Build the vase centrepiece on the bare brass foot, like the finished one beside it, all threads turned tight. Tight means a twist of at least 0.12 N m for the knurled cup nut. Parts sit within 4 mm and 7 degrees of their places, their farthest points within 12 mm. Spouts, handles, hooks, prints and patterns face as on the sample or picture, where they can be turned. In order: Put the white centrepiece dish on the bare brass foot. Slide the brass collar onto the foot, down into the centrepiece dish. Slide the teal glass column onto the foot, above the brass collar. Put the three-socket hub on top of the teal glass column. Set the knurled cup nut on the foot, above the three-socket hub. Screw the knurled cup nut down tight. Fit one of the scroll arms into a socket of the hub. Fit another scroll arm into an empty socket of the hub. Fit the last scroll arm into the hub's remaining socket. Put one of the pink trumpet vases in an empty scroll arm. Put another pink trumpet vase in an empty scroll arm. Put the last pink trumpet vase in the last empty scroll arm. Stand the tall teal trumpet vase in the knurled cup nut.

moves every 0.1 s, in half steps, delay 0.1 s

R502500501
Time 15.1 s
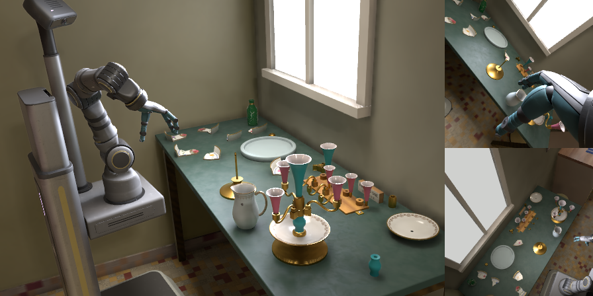C522 R447608553500600500586500550081t513490603i520589604m505590605e385585599

hold
Ri501500500
Rm501500500
Ri502500500m502500500
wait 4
R504500501499498502500i500499500
R516508509498488503500t500506501i500491501m500494500
R530518520495476506500t500511501i500486501m500488500
R548538543492462511500t500511501i500486501m500488500
R565554564489452515500t500512500i500488500m500488500
R572566585488448513500t500512500i500489500m500488500
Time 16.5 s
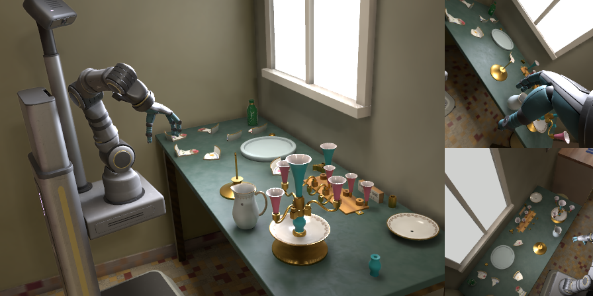C522 R451611555497600498580504560066t513499605i520576606m505580605e388585598

R575570594486448512500t500512500i500490500m500488500
R571572599486450509500t500512500i500489500m500488500
R570572601486452509500t500511500i500488500m500488500
R569572602487454508500t500510500m500488500
R568572604485454507500t500510500i500494500m500495500
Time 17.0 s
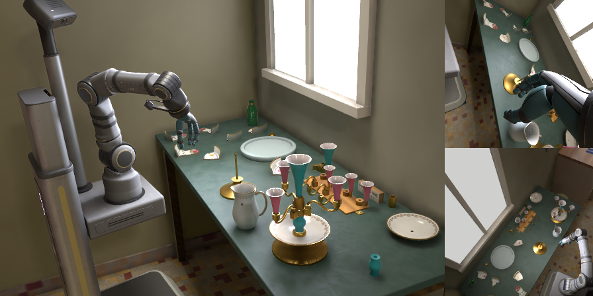C522 R466626575491598485550518584033t513515605i520560606m505562605e395583601

R565572604486456505500t500503500i500496500m500494500
R565572604485456504500t500504500
R565572604486456502500t500503499i500497499m500497499
R565572604486456502500t501516495i499492497m500493497
R562574602486456502500t500502499i500499499m500499499
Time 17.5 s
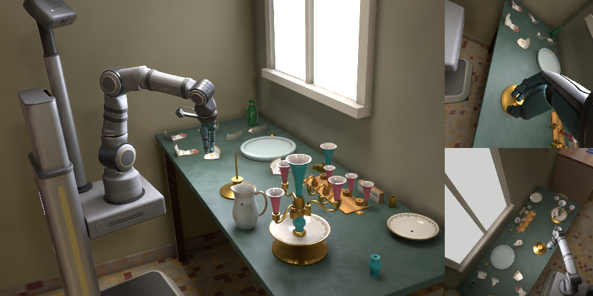C522 R480642597494596471519530594016t513524605i520552606m505553605e410583617

R562574602486456499500t501509498i499496499m500495499
R561574604486456499500t501512495i499494498m500493497
R561572604485456497500t502515494
R560572605485454497500t499492503i501506502m500505502
R558572604485452494500i501507502e546550563
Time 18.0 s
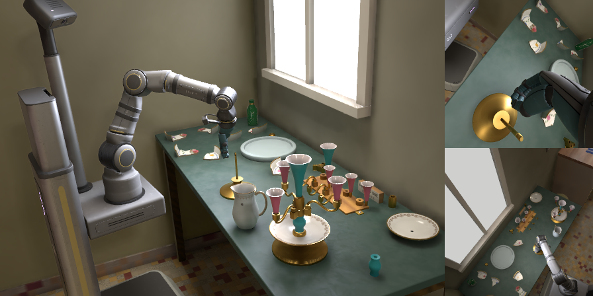C522 R494658619505592460487540591000t514538600i519545603m505545602e424590633

R556570600485450494500e541554562
R552566595485450494500
R542552575486454492500
R530538554489462492500
R516520529494476495500t500499500
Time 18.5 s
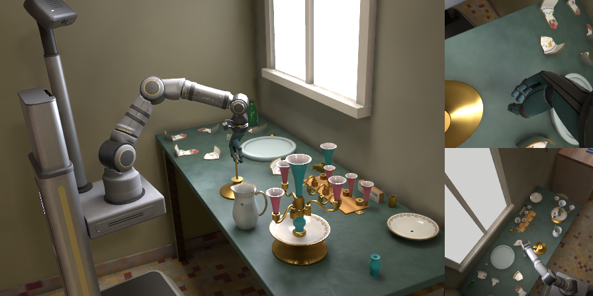C522 R505671639522586455460550577012t512527605i520552605m505552605e433601645

hold
hold
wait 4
R501498498
hold
hold
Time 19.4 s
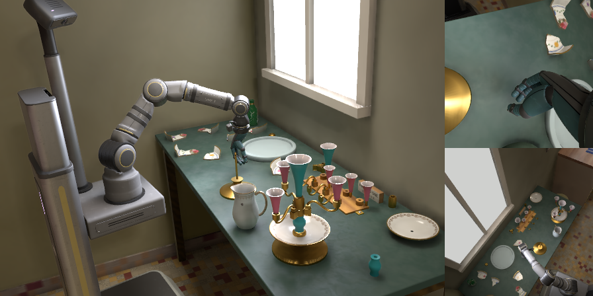C522 R508675644531584455452554569013t513526605i520552605m505552605e433603647

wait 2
R500494500e499492502
R500484500e499482502
R500470500e499468502
R501458498e498458499
R501446498e498450499
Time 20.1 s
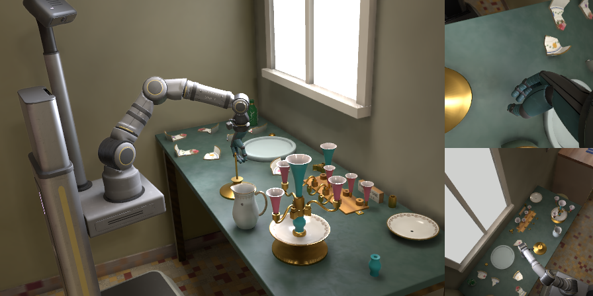C522 R508672644531584455452554569013t513526605i520552605m505552605e433600647

R501434498e497444498
R500434500e497442498
R500440500e498444499
R500446500e498446499
R501448498e498448499
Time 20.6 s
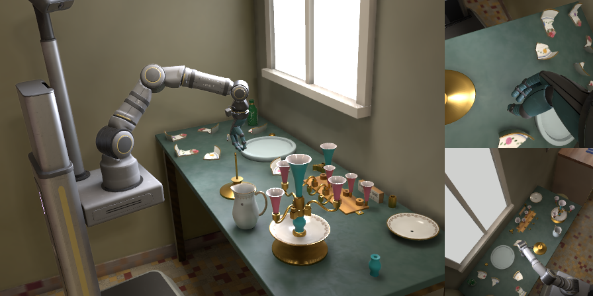C522 R508659644531584455452554569013t513526605i520552605m505552605e433588647

R501450498e499448502
R501448498e499448502
R500448500e499446502
R500444500e498444499
R500446500e498444499
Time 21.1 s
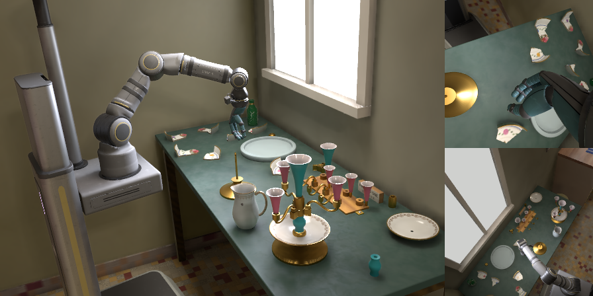C522 R508648644531584455452554569013t513526605i520552605m505552605e433577647

R501444498e498446499
R501448498e499448502
R501446498e499448502
R500448500e499446502
R500448500e500446500
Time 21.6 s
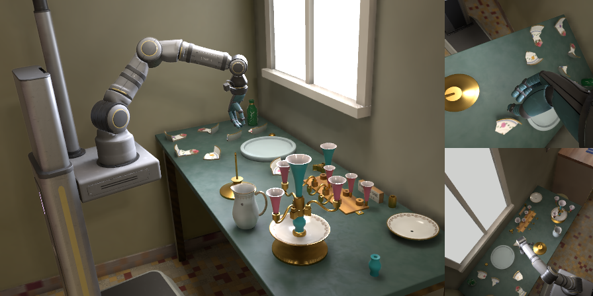C522 R508636644531584455452554569013t513526605i520552605m505552605e433565647

R500454500e500448500
R501462498e502454501
R501476498e500468503
hold
R500496500
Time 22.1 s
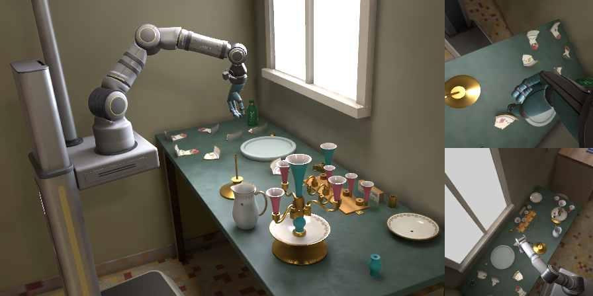C522 R508627644531584455452554569013t513526605i520552605m505552605e433555647

hold
hold
B500499500
B500494500
B501486500
B502477500
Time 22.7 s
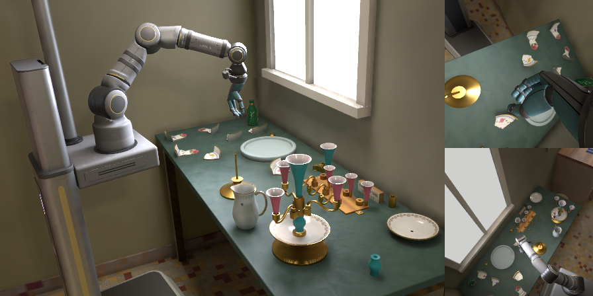C522 R508627644531584455452554569013t513526605i520552605m505552605e434554647

B502469500
B502461500
B502454500
B503447500
B503442500
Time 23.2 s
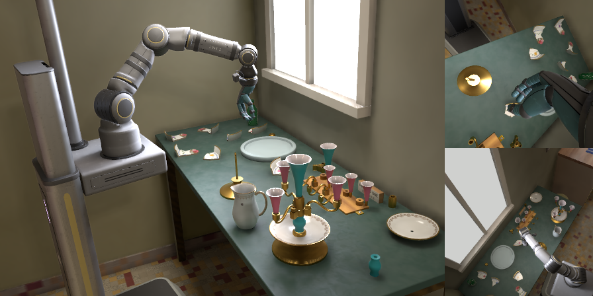C522 R518627629531584455452554569013t513526605i520552605m505552605e444554632

B504437500
B504433500
B504430500
B504429499
B504428499
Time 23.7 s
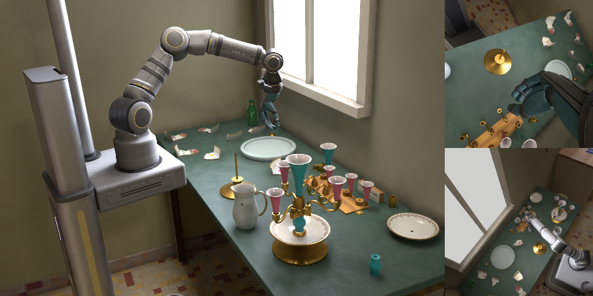C522 R537627600531584455452554569013t513526605i520552605m505552605e462554604

B504428500
B504429500
B504432500
B504435500
B503440500
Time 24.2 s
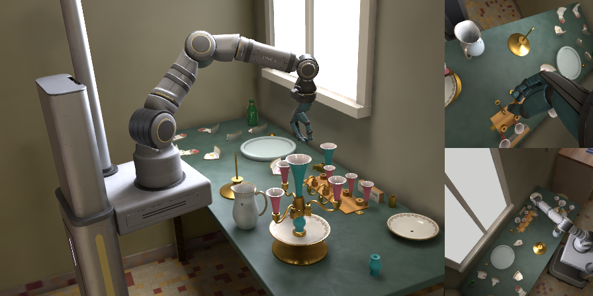C522 R558627568531584455452554569013t513526605i520552605m505552605e483554572

B503445500
B503451500
B503457500
B502464500
B501472500
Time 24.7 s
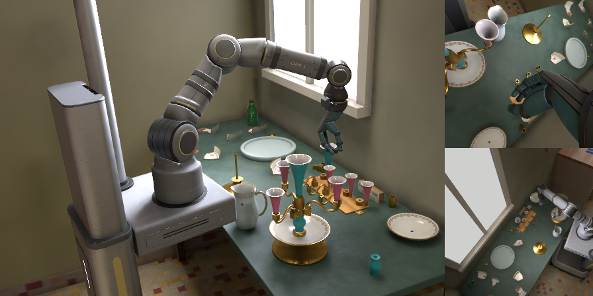C522 R574627545531584455452554569013t513526605i520552605m505552605e499554548

B501481500
B501489500
hold
hold
hold
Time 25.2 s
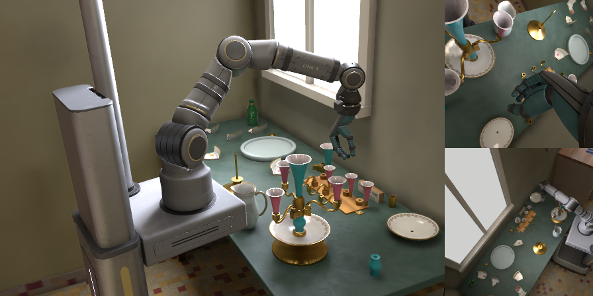C522 R579627537531584455452554569013t513526605i520552605m505552605e504554541

hold
hold
R510516493497490498500
R522536486494476495500
R537562480490458490500
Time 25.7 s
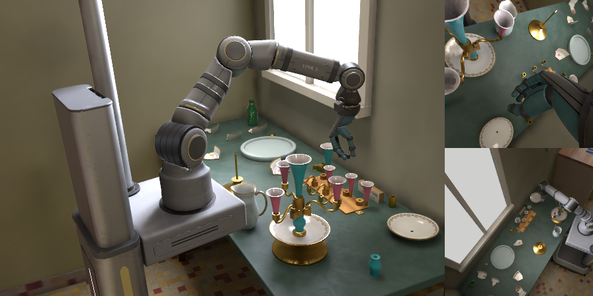C522 R580628537533583455450555567013t513526605i520552605m505552605e504555541

R549582476486444485500
R554602480486436482500
R558614485487436481500e536550511
R555622493490444483500e542560511
R552624496493452485500
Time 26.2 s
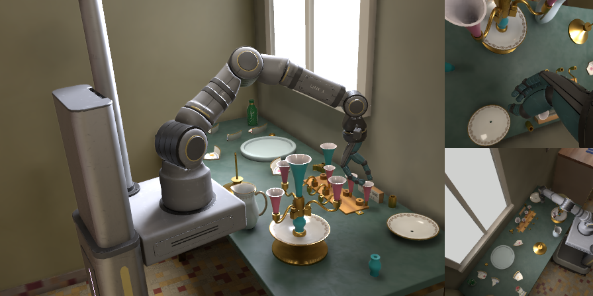C522 R591648533558575467435567537013t513526605i520552605m505552605e511562542

R546624499495462489500e549564486
R540618499497472490500e553562472
R530598500499480492500e544552470
R522572501499488494500e532540474
R510540500e519522481
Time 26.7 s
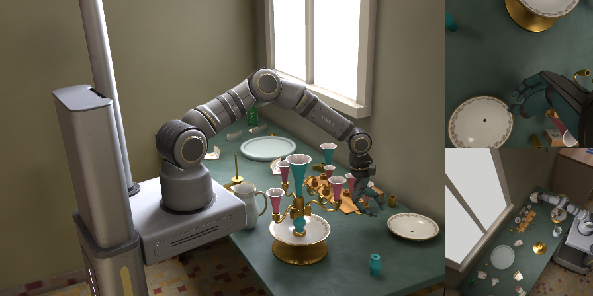C522 R600673533570569480433572518014t513526605i520552605m505552605e521576540

R504518501501498498500e510510490
R501504498
hold
hold
R510510497
